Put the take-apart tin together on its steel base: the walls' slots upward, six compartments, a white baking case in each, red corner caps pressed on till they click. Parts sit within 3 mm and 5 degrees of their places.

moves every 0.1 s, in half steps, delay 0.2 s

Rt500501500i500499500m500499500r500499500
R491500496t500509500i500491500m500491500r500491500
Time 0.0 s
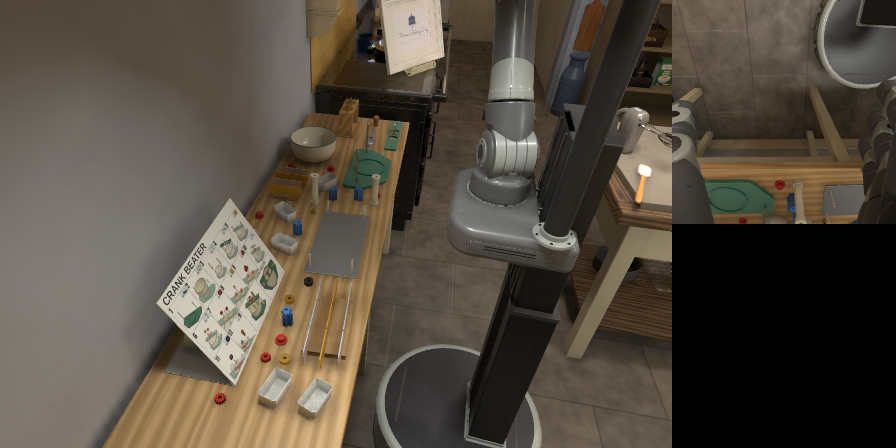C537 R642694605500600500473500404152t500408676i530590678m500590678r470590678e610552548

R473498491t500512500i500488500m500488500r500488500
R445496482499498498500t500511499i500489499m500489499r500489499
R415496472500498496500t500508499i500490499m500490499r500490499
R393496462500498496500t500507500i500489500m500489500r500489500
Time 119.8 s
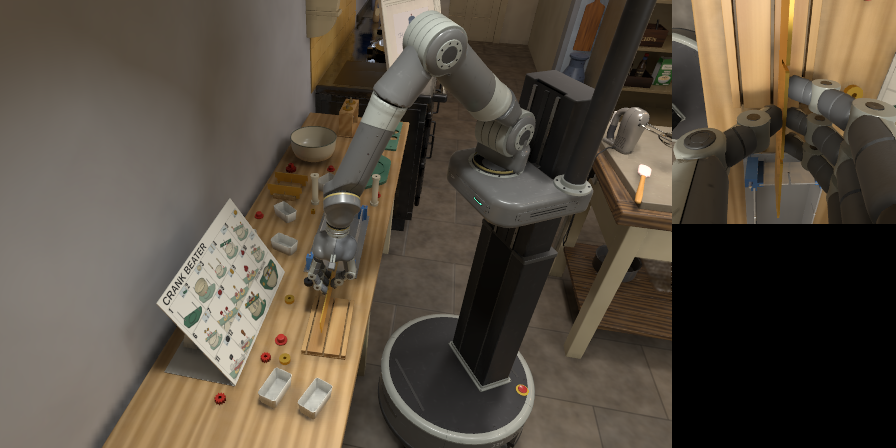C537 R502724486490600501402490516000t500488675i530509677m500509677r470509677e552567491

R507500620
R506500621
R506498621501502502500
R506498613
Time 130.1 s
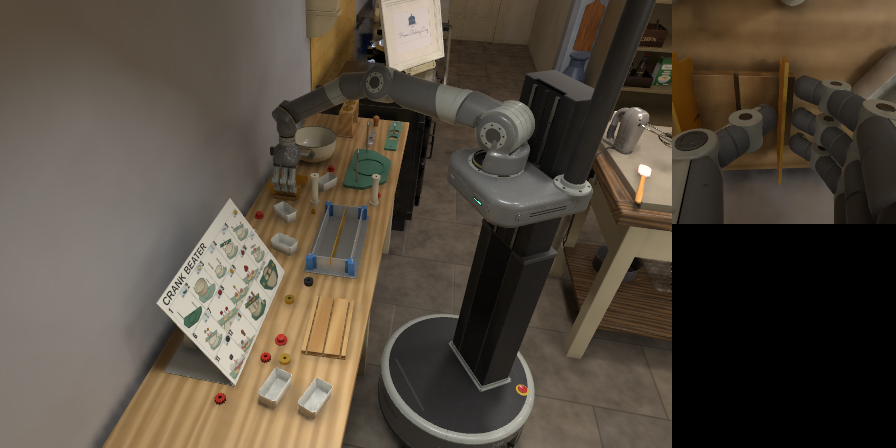C537 R461741625498600491479491403012t500481675i530517678m500517678r470517678e541628590

Rt500504500i500495500m500496500r500495500
Rm500496500
Rt500504500i500495500m500496500r500495500
Rt500501500i500496500m500496500r500495500
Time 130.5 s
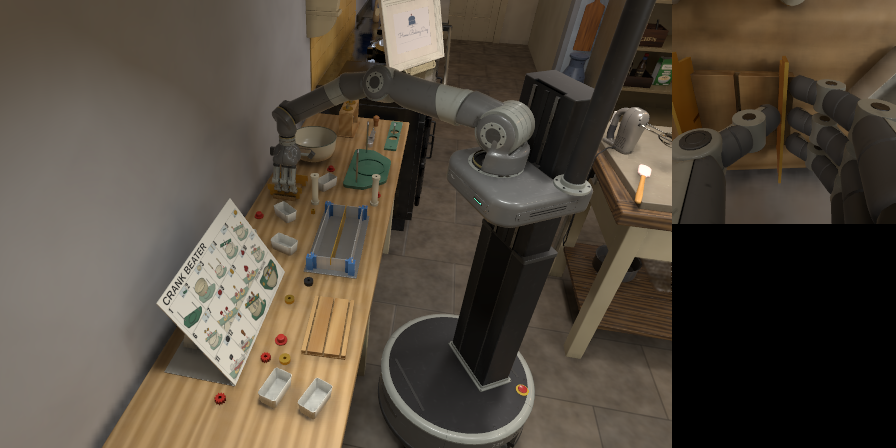C537 R461741625498600491479491403003t500485675i530512678m500512678r470512678e541628590

Rt500502499i500498499m500499499r500499499
Rt500511495i500495497m500495498r500495497
Rt500519490i500491495m500492496r500492495
Rt500521489i500490495m500490496r500489495
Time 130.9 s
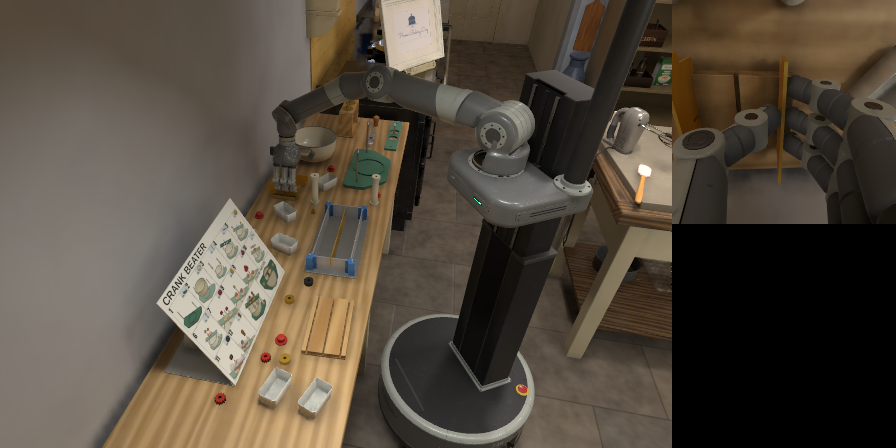C537 R461741625498600491479491403000t500486676i530509678m500510678r470509678e541628590

Rt500520490i500490496
hold
R500500500
hold
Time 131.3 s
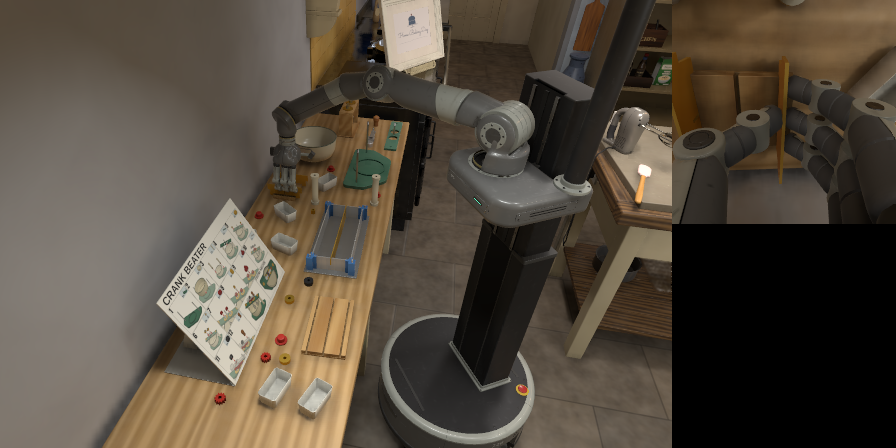C537 R461741625498600491479491403000t500488674i530509677m500509677r470509677e541628590

R500498500
R500486500
R502472496
R513460483
R523452465
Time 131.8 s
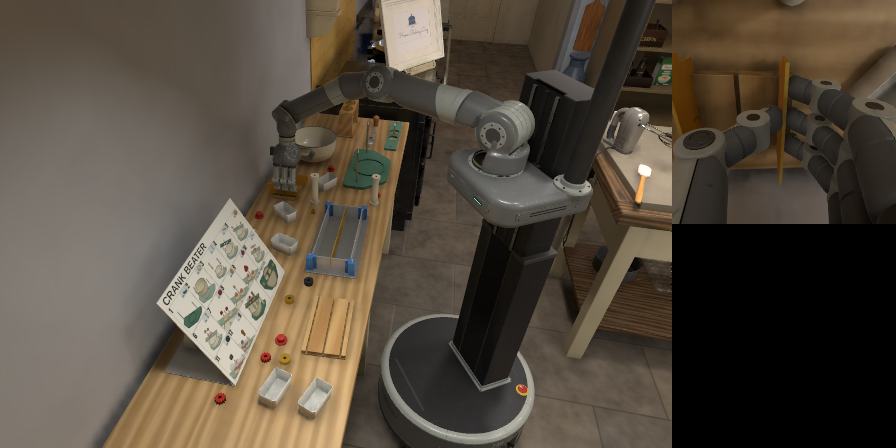C537 R461740625498600491479491403000t500488674i530509677m500509677r470509677e541625590

R538450447
R546452434499498498500
R552460424
R560474410497498499500
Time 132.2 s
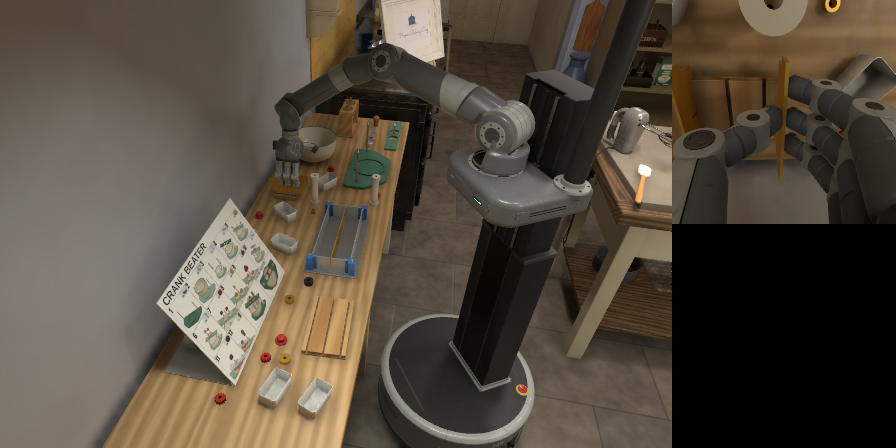C537 R467730615497600492479491403000t500488674i530509677m500509677r470509677e547604590

R568486400
R574492394
R571498393497498499500
R568500397
